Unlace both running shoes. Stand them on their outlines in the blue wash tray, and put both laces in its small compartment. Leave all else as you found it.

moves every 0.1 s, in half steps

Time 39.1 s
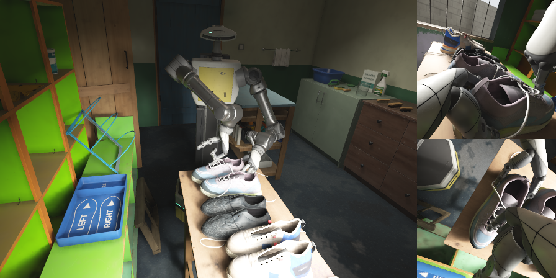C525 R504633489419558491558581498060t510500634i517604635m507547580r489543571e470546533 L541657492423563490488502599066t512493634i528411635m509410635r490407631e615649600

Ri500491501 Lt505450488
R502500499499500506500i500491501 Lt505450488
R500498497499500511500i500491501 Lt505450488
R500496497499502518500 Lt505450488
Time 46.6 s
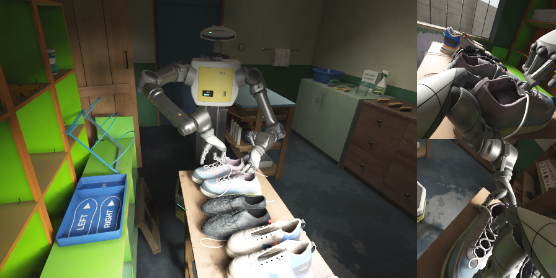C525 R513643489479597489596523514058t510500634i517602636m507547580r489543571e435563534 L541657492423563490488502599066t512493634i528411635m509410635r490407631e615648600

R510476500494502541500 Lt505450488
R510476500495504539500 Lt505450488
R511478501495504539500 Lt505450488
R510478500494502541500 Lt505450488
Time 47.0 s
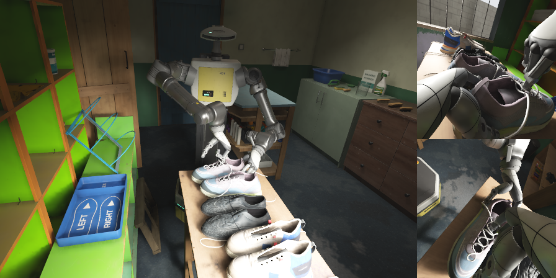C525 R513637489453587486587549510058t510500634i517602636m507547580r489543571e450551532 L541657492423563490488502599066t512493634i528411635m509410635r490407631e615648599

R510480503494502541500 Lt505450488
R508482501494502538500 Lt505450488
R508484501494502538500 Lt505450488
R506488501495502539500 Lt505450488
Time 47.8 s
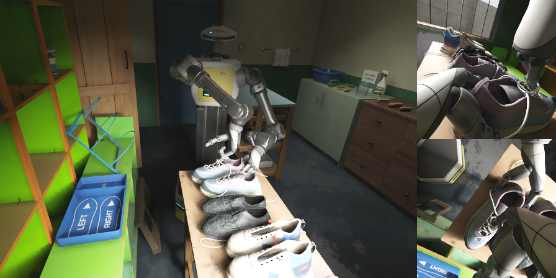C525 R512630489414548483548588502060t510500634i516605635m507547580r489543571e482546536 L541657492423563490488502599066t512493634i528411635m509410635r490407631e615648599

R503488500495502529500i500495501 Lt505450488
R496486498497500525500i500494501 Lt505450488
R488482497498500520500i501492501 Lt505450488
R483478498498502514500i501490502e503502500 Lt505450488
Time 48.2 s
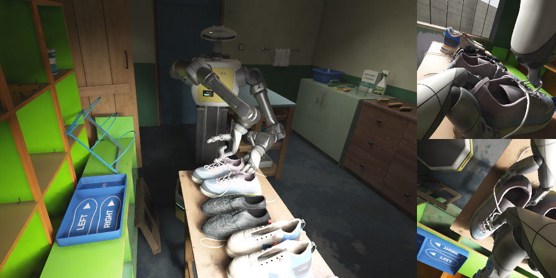C525 R512626489407531482532595499062t510500634i516609634m507547580r489543571e491548538 L541657492423563490488502599066t512493634i528411635m509410635r490407631e615649599

R486482498i501487503e495500496 Lt505450488
Ri501483503e495502496 Lt505450488
Ri501479504 Lt505450488
Ri501478504 Lt505450488
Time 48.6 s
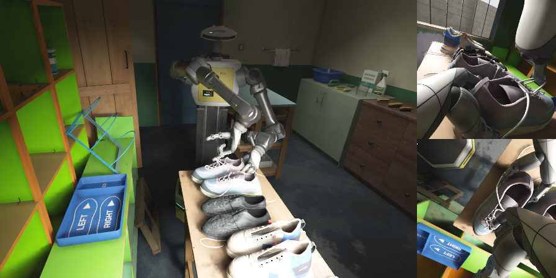C525 R510624489406529483530595498062t510500634i516610634m507547580r489543571e490548538 L541657492423563490488502599066t512493634i528411635m509410635r490407631e615648600

Ri501478503 Lt505450488
R495498496500500503500i501477503 Lt505450488
R490494497i501477503 Lt505450488
R486492495499500506500i501477503 Lt505450488
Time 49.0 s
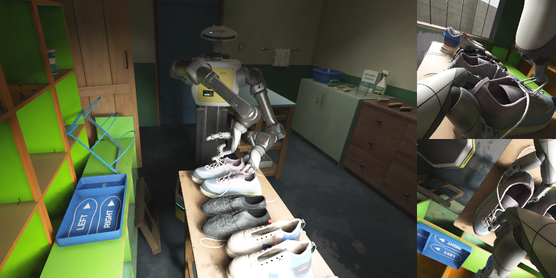C525 R510624489406528483529596498061t510500634i516607634m507547580r489543571e490548538 L541657492423563490488502599066t512493634i528411635m509410635r490407631e615648600

R484490495i501477502 Lt505450488
R484490495499502506500i501475502 Lt505450488
R484488495i501474502 Lt505450488
R481488495i501474502 Lt505450488
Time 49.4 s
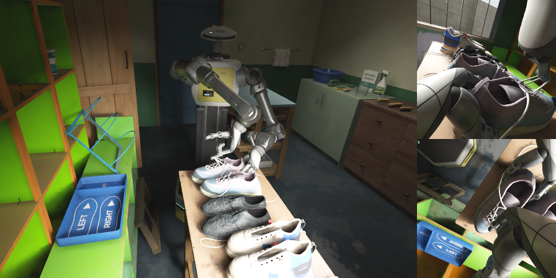C525 R509623489405527483528596498061t510500634i516606634m507547580r489543571e490547538 L541657492423563490488502599066t512493634i528411635m509410635r490407631e615648600

R481486495i502473502 Lt505450488
R481484495i502472502 Lt505450488
R500504500500500503500i502471502 Lt505450488
R502508499i501469502 Lt505450488
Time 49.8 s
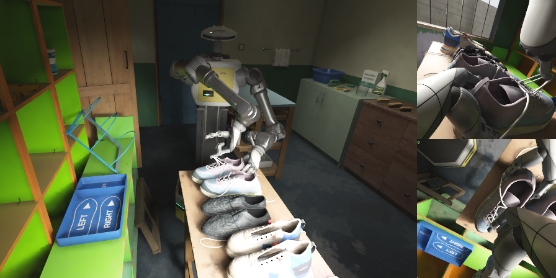C525 R509623489405527483528596498057t510500634i517599636m507547580r489543571e489546538 L541657492423563490488502599066t512493634i528411635m509410635r490407631e615648600

Lt505450488
Lt505450488
Ri501479500 Lt505450488
Ri501480501 Lt505450488
R491500495i501481501 Lt505450488
R491502495499500496500i501482501 Lt505450488
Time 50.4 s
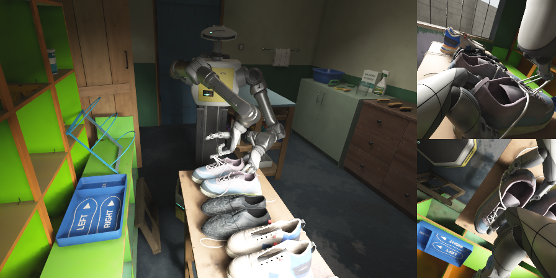C525 R509624489405527483528596498056t510500634i516597636m507547580r489543571e490548538 L541657492423563490488502599066t512493634i528411635m509410635r490407631e615648600

R492504496500500490500i501483501 Lt505450488
R491504495502500483500i501485500 Lt505450488
R488510494502500483500i501487500 Lt505450488
R481514495i501490500 Lt505450488
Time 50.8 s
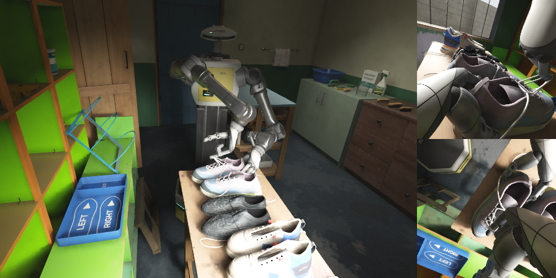C525 R508626488409537484538592499054t510500634i517592636m507547580r489543571e484546536 L541657492423563490488502599066t512493634i528411635m509410635r490407631e615648600

R476516496i500493500 Lt505450488
R475516494500500500500i500495500 Lt505450488
R477512493i500496500 Lt505450488
Ri500495501 Lt505450488
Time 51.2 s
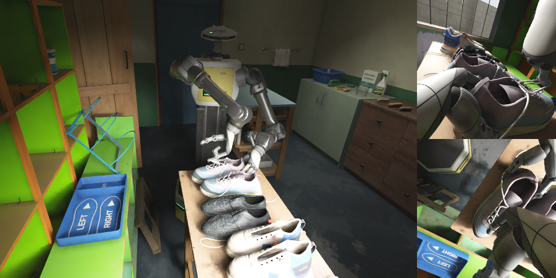C525 R505628488409538483539592499057t510500634i517599635m507547580r489543571e481546535 L541657492423563490488502599066t512493634i528411635m509410635r490407631e615648600

Ri499494501 Lt505450488
R492502496i499493501 Lt505450488
Lt505450488
Rt502512500i508491501 Lt505450488
Rt504528500i507482501 Lt505450488
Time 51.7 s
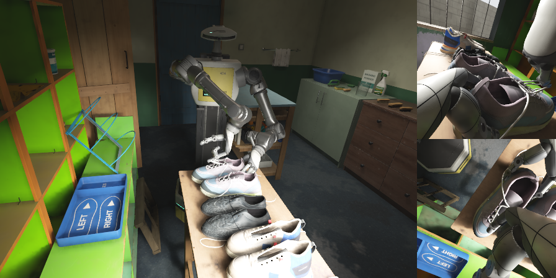C525 R505628488409539483539592499052t511506634i520601636m507547580r489543571e480546535 L541657492423563490488502599066t512493634i528411635m509410635r490407631e615648600

Rt505531501i507483501 Lt505450488
Rt505530499i506481501 Lt505450488
Rt505527496i505481500 Lt505450488
Rt504521496 Lt505450488
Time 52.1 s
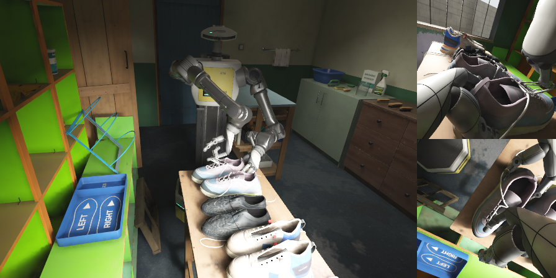C525 R505629487409539484540592499012t518544633i528596636m507547580r489543571e480546535 L541657492423563490488502599066t512493634i528411635m509410635r490407631e615648600

Ri500482500 Lt505450488
Ri499482499 Lt505450488
Lt505450488
Ri499482499 Lt505450488
Ri499482499 Lt505450488
Lt505450488
Ri499482499 Lt505450488
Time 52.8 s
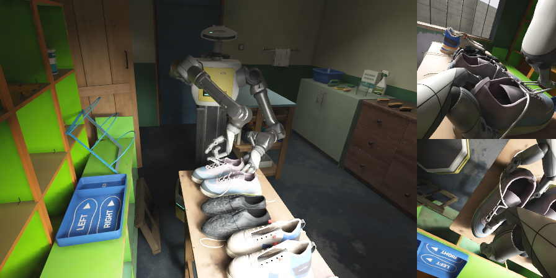C525 R505629488409539484540592498001t519552631i528592635m507547580r489543571e481546535 L541657492423563489488502599066t512493634i528411635m509410635r490407631e615648600

R489500499501498502500 Lt505450488
R490500497502498496500 Lt505450488
R493500498504498489500i499482499 Lt505450488
R497502500505496481500i499482498 Lt505450488
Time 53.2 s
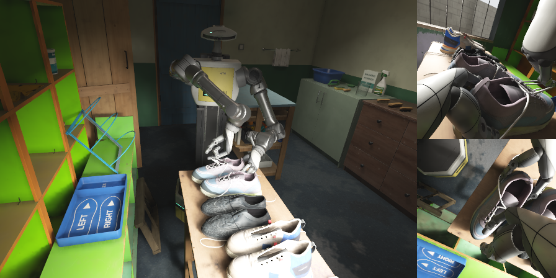C525 R506629487412545484546589500000t519552631i527588636m507547580r489543571e478546535 L541657492423563490488502599066t512493634i528411635m509410635r490407631e615648600

R501504502505496474500i499482498 Lt505450488
R507504502505496468500i499482497 Lt505450488
R511504501509496465500i498483497 Lt505450488
R514504502509496463500i498483496 Lt505450488
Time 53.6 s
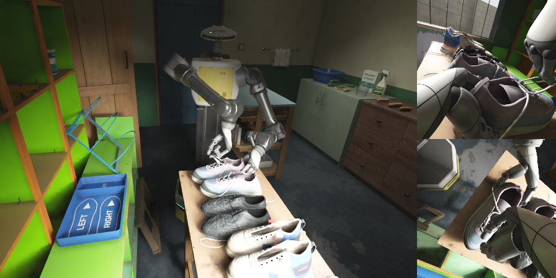C525 R508630488425565484565576504000t519552631i526573634m507547580r489543571e467544533 L541657492423563490488502599066t512493634i528411635m509410635r490407631e615648600

R514504502508496461500i498484495 Lt505450488
R514506502506496462500i498484494 Lt505450488
R514504502506496465500i498484493 Lt505450488
R514502502507496467500i497485493 Lt505450488
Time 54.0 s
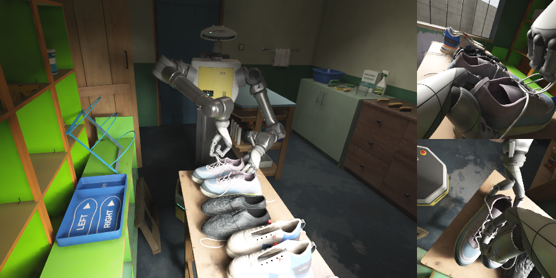C525 R511632488444582485581557509000t519550632i525561630m507547580r489543571e454547532 L541657492423563490488502599066t512493634i528411635m509410635r490407631e615648600

R513502500505498471500i497485492 Lt505450488
R510502500503498478500i497485492 Lt505450488
R507502499502498486500i498485491 Lt505450488
R506500501502500493500i498486491 Lt505450488
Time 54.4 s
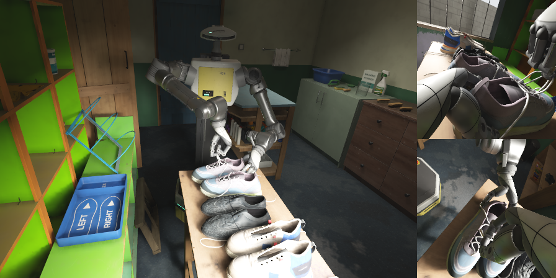C525 R513633488456589486588546511000t518546633i523556628m507547580r489543571e447550532 L541657492423563490488502599066t512493634i528411635m509410635r490407631e615648600

Rt501506498i498486491 Lt505450488
Ri499486491 Lt505450488
Ri498486491 Lt505450488
Ri495487491 Lt505450488
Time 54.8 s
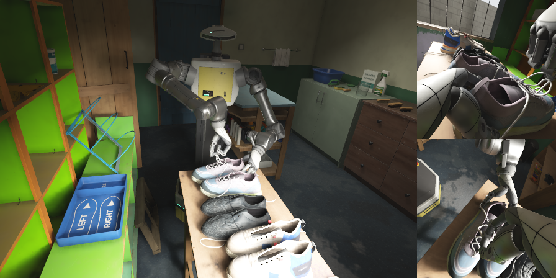C525 R513633489456589486588545511000t518545634i524553626m507547580r489543571e446551532 L541657492423563490488502599066t512493634i528411635m509410635r490407631e615648600

Lt505450488
R510500500500500497500i497487491 Lt505450488
R525500503501500492500i497487491 Lt505450488
R539502505503500485500i497487491 Lt505450488
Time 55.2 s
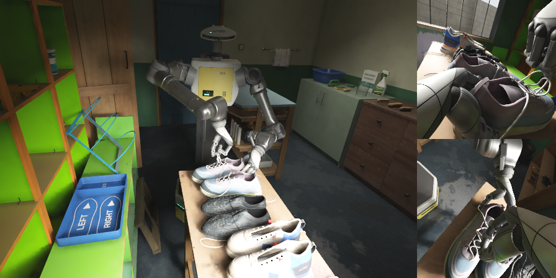C525 R516633489460591487590542511000t517543634i524552625m507547580r489543571e446551532 L541657492423563490488502599066t512493634i528411635m509410635r490407631e615648600

R549504508505498481500t501508497i497487491 Lt505450488
R549508508504498476500 Lt505450488
R542516508504498469500 Lt505450488
R529520505504498466500 Lt505450488
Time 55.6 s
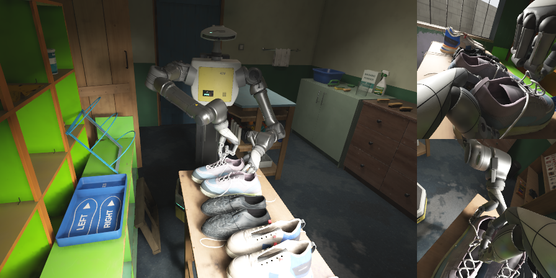C525 R525635491478597490596524514000t517542634i523550624m507547580r489543571e445558532 L541657492423563490488502599066t512493634i528411635m509410635r490407631e615648600

R514522502505498468500 Lt505450488
R506520501505498471500 Lt505450488
R504516499503498478500t502509498 Lt505450488
R504510499502500486500 Lt505450488
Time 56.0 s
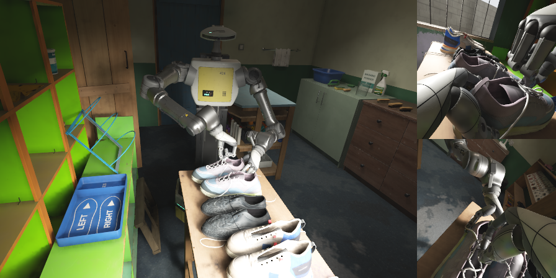C525 R527639491496600492599505515000t517540634i523549624m507547580r489543571e437569533 L541657492423563490488502599066t512493634i528411635m509410635r490407631e615648600

R506506501502500493500t502508498 Lt505450488
Rt501507498i498490492 Lt505450488
R504502499 Lt505450488
Lt505450488
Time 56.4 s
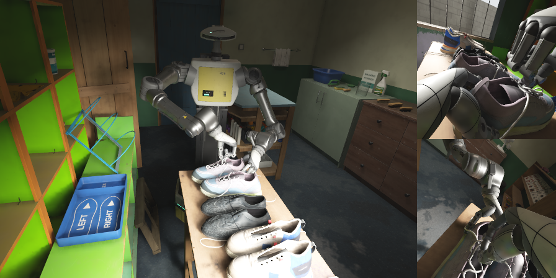C525 R527639491498600493599503515000t517539635i522546622m507547580r489543571e436571534 L541657492423563490488502599066t512493634i528411635m509410635r490407631e615648600

Lt505450488
Lt505450488
R504502499 Lt505450488
R507502499t502508499 Lt505450488
Rt501507499 Lt505450488
R504500499t501506499 Lt505450488
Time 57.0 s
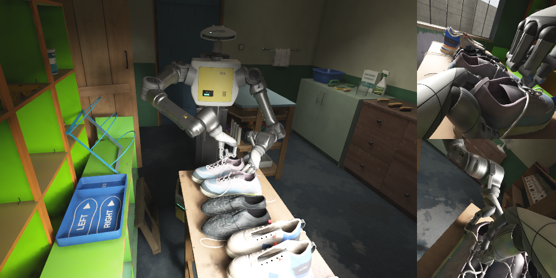C525 R528639491498600493599503515000t516538635i522545621m507547580r489543571e436571533 L541657492423563490488502599066t512493634i528411635m509410635r490407631e615648600

Rt501505500 Lt505450488
Rt499496500i500508505 Lt505450488
R502500499499500496500t495468499i491560514 Lt505450488
R500500497500500490500i487575508 Lt505450488
R499496498502500483500t495469498i486572495 Lt505450488
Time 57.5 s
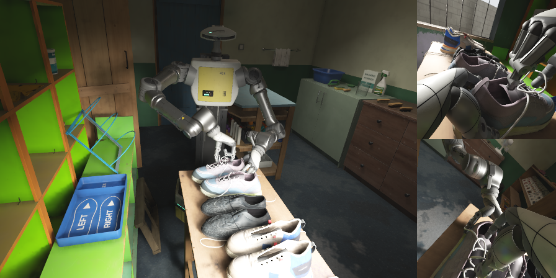C525 R527639491503600493599498515049t512510635i513603635m507547580r489543571e434573534 L541657492423564490488502599066t512493634i528411635m509410635r490407631e615648600

R503492500503500478500i491542490 Lt505450488
R497486500504498476500i503494502 Lt505450488
R498478501504498476500i505482507 Lt505450488
R498476501502498483500i505480507 Lt505450488
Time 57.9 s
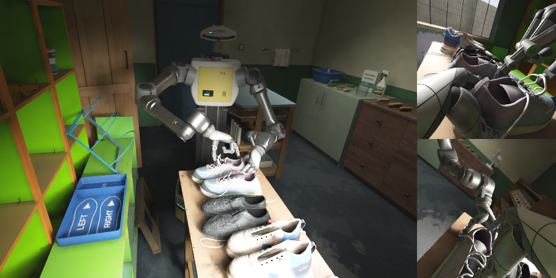C525 R527635492519598495597482516061t510500634i514608634m507547580r489543571e428579537 L541657492423563490488502599066t512493634i528411635m509410635r490407631e615648600

R497476500501500492500i503490503 Lt505450488
R496474498502500496500 Lt505450488
R496472498 Lt505450488
R493472498 Lt505450488
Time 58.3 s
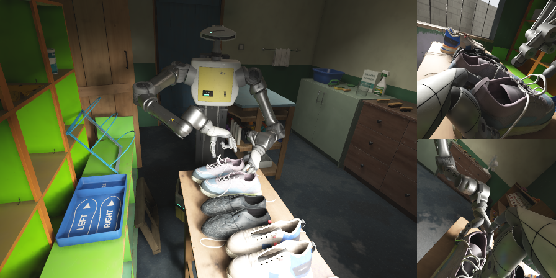C525 R526629492522597496596479516059t510500634i516602636m507547580r489543571e425579537 L541657492423563490488502599066t512493634i528411635m509410635r490407631e615648600

R493472498 Lt505450488
R496480498 Lt505450488
Lt505450488
Lt505450488
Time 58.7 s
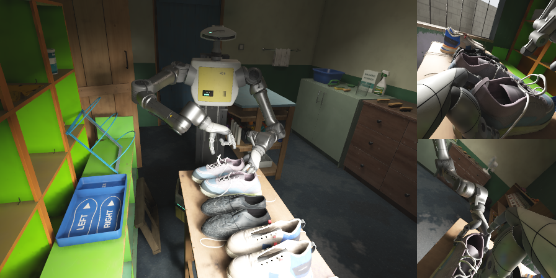C525 R524626492522597496596479516059t510500634i516602636m507547580r489543571e423576538 L541657492423563490488502599066t512493634i528411635m509410635r490407631e615648600

Lt505450488
R503502498 Lt505450488
R488500494499500506500 Lt505450488
R470496491500502510500 Lt505450488
R449488487499502516500 Lt505450488
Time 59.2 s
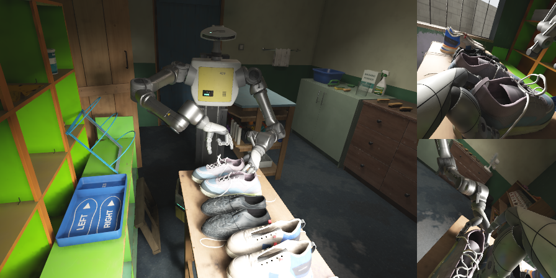C525 R519625490518598495597483516059t510500634i516602636m507547580r489543571e422574538 L541657492423563490488502599066t512493634i528411635m509410635r490407631e615648600

R435488485499502518500 Lt505450488
R436494484498502520500 Lt505450488
R443508486499500518500 Lt505450488
R457528488499500516500 Lt505450488
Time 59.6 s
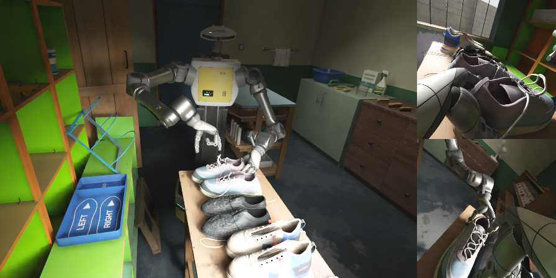C525 R505625487505600494599496515059t510500634i516602636m507547580r489543571e418568539 L541657492423563490488502599066t512493634i528411635m509410635r490407631e615648600

R471548492500500513500 Lt505450488
R488556497499500511500 Lt505450488
R502554499497500510500 Lt505450488
R517540502499502508500 Lt505450488
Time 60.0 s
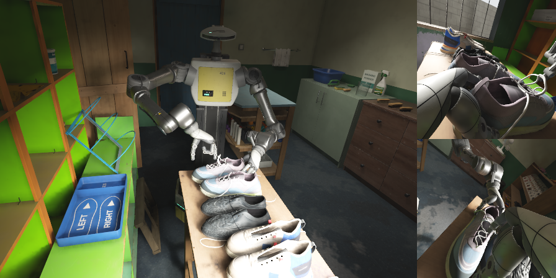C525 R503636487498600493599503515059t510500634i516602636m507547580r489543571e418570539 L541657492423563490488502599066t512493634i528411635m509410635r490407631e615648600

R528526503499502508500 Lt505450488
R534514504498500507500 Lt505450488
R534512504499500506500 Lt505450488
R522518503 Lt505450488
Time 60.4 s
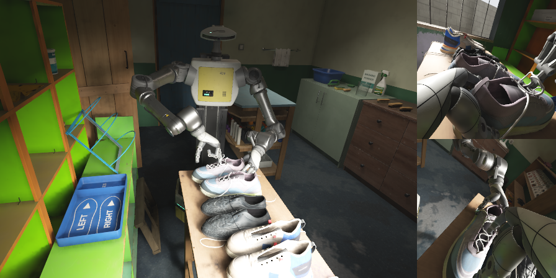C525 R508639488494600493599507514059t510500634i516602636m507547580r489543571e423570537 L541657492423563490488502599066t512493634i528411635m509410635r490407631e615648600

R511526501 Lt505450488
R504530499 Lt505450488
R502528499 Lt505450488
R503522498498500504500 Lt505450488
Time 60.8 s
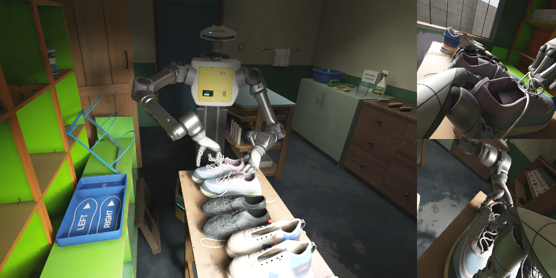C525 R508645488493600493599508514059t510500634i516602636m507547580r489543571e425573537 L541657492423563490488502599066t512493634i528411635m509410635r490407631e615648600

R504516499497500510500 Lt505450488
R508504501498502520500 Lt505450488
R508490501496502531500 Lt505450488
R510478500495502536500 Lt505450488
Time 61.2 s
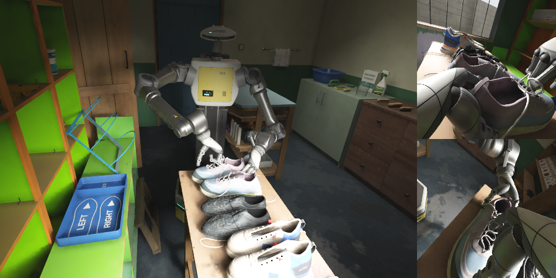C525 R508645488478597490596524513059t510500634i516602636m507547580r489543571e430568535 L541657492423563490488502599066t512493634i528411635m509410635r490407631e615648600

R508474501495502539500 Lt505450488
R508476501494502541500 Lt505450488
R508478501494502541500 Lt505450488
R510480500494504541500 Lt505450488
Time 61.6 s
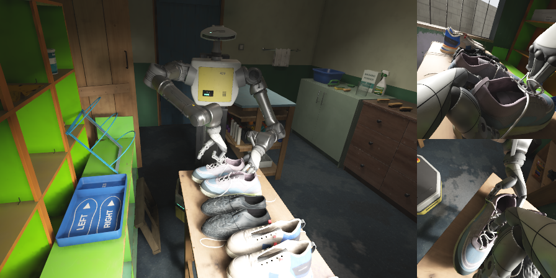C525 R508639488452587487586550509059t510500634i516602636m507547580r489543571e443556532 L541657492423563490488502599066t512493634i528411635m509410635r490407631e615648600

R510480500495504539500 Lt505450488
R511480501495502539500 Lt505450488
R508482501494502541500 Lt505450488
R507486499494502541500 Lt505450488
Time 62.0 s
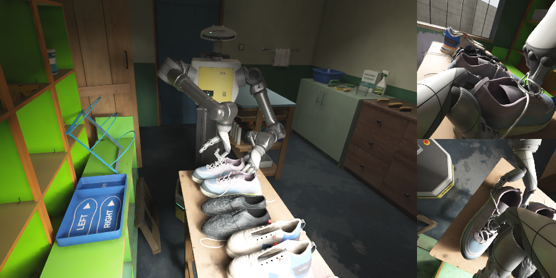C525 R508635488429569485569572505059t510500634i516603635m507547580r489543571e460549532 L541657492423563490488502599066t512493634i528411635m509410635r490407631e615648600

R507490499495502539500i500499500 Lt505450488
R504490499495502536500 Lt505450488
R503490500496502534500 Lt505450488
R503490500497502528500i500498500 Lt505450488
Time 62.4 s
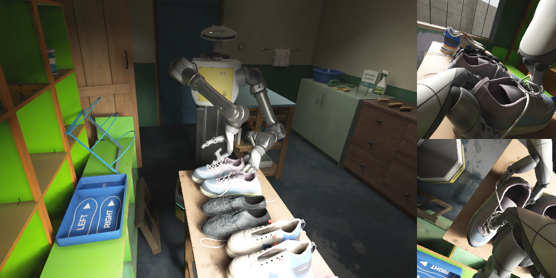C525 R508632488414549484549587501059t510500634i516603635m507547580r489543571e475548534 L541657492423563490488502599066t512493634i528411635m509410635r490407631e615648600

R503492500498502520500 Lt505450488
R502496499499500511500i500497500 Lt505450488
Lt505450488
Ri500496501 Lt505450488
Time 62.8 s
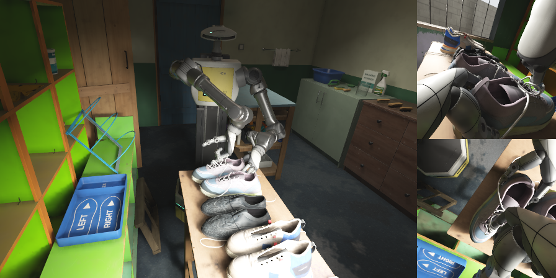C525 R508631488411543484543590500059t510500634i516603635m507547580r489543571e480549535 L541657492423563490488502599066t512493634i528411635m509410635r490407631e615648600

Lt505450488
Lt505450488
R502500499499500506500i500496501 Lt505450488
R503498500499502511500 Lt505450488
R500496500497502512500 Lt505450488
R497494500497500512500 Lt505450488
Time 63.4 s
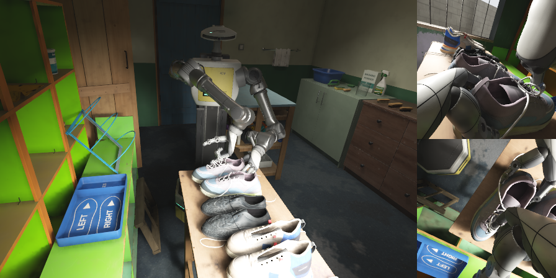C525 R508630488409537484538593499059t510500634i516604635m507547580r489543571e483550535 L541657492423563490488502599066t512493634i528411635m509410635r490407631e615648600

R494492499499500511500i501494501 Lt505450488
R494490499500500510500 Lt505450488
R494490499499500508500i501493501 Lt505450488
R496492498499500506500 Lt505450488
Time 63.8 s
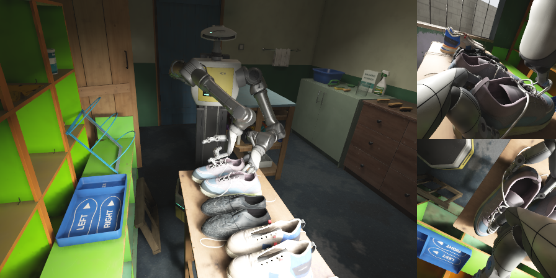C525 R506628488406531484532595498057t510500634i517599636m507547580r489543571e485550536 L541657492423563490488502599066t512493634i528411635m509410635r490407631e615648600

R496492498i500499500 Lt505450488
R495492496501500504500 Lt505450488
R493492498499500506500i500499500 Lt505450488
R496494498i500499500 Lt505450488
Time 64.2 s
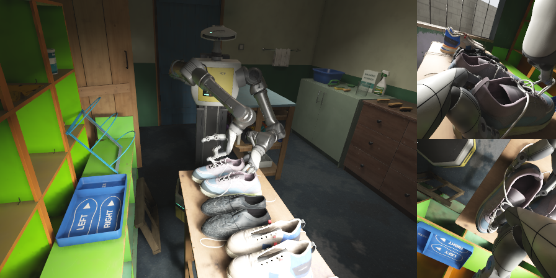C525 R505626488405528484529596498058t510500634i517601635m507547580r489543571e486549536 L541657492423563490488502599066t512493634i528411635m509410635r490407631e615648600

Lt505450488
R499498498 Lt505450488
Lt505450488
Ri499496501 Lt505450488
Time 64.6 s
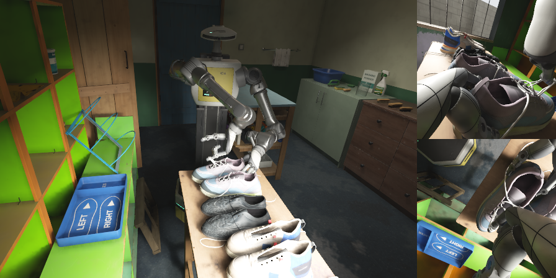C525 R504625488405528484529596497059t510500634i516604635m507547580r489543571e485548536 L541657492423563490488502599066t512493634i528411635m509410635r490407631e615648600

Ri499495501 Lt505450488
R503500500 Lt505450488
R516494501501502504500i500494501 Lt505450488
R531488504501502507500 Lt505450488
R539486505i501495501 Lt505450488
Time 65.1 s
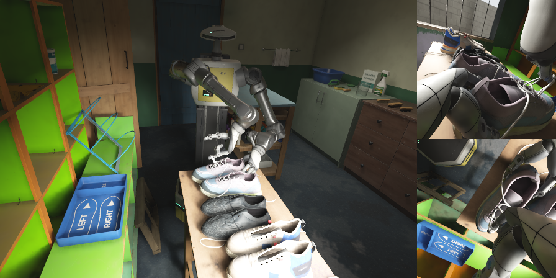C525 R508624489404525485526597497058t510500634i516600636m507547580r489543571e489549537 L541657492423563490488502599066t512493634i528411635m509410635r490407631e615648600

R539490505499500498500 Lt505450488
R527498502502498486500i501498500 Lt505450488
R516504501503498472500 Lt505450488
R508508501505498464500i500501500 Lt505450488
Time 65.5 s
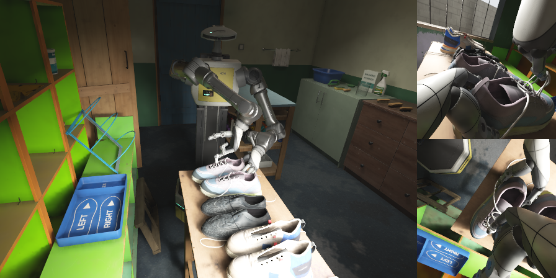C525 R513624489409538484538592499057t510500634i517598636m507547580r489543571e488548537 L541657492423563490488502599066t512493634i528411635m509410635r490407631e615648599

R507508499505498461500 Lt505450488
R504510499506496459500i500502500 Lt505450488
R500512497506496459500i500502500 Lt505450488
R496512498506498459500e422494487 Lt505450488
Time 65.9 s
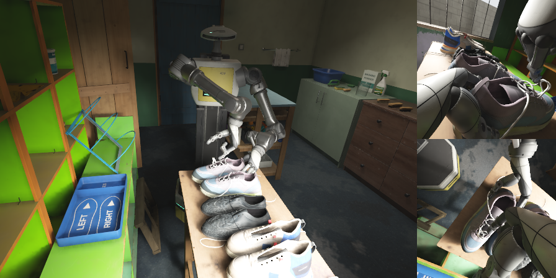C525 R515627489423562484562578504058t510500634i516601636m507547580r489543571e474545534 L541657492423563490488502599066t512493634i528411635m509410635r490407631e615648600

R493510498508498461500e417502491 Lt505450488
R493506498508498461500e415510492 Lt505450488
R496504498506498459500 Lt505450488
R500496497506498459500 Lt505450488
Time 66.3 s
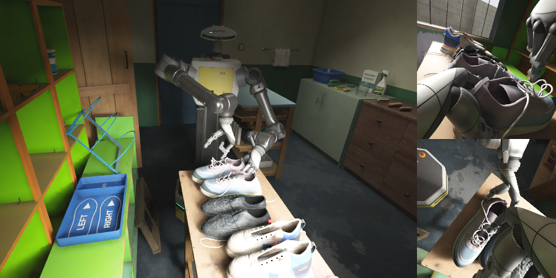C525 R514628489444582486581558508058t510500634i516602636m507547580r489543571e457546533 L541657492423563490488502599066t512493634i528411635m509410635r490407631e615648600

R502492499506498459500 Lt505450488
R504488499506498459500 Lt505450488
R502484499506498459500 Lt505450488
R495484496506496459500 Lt505450488
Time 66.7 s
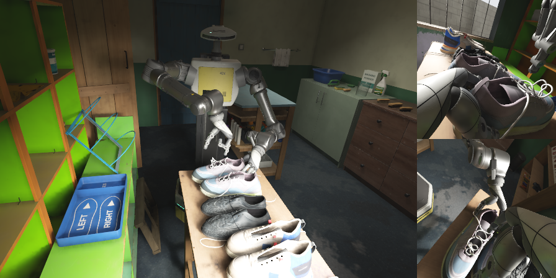C525 R516625489470595489594532511058t510500634i516602636m507547580r489543571e441551533 L541657492423563490488502599066t512493634i528411635m509410635r490407631e615648600

R486486495508496461500 Lt505450488
R478490494507498464500 Lt505450488
R474492492505498468500 Lt505450488
R475494494503498475500 Lt505450488
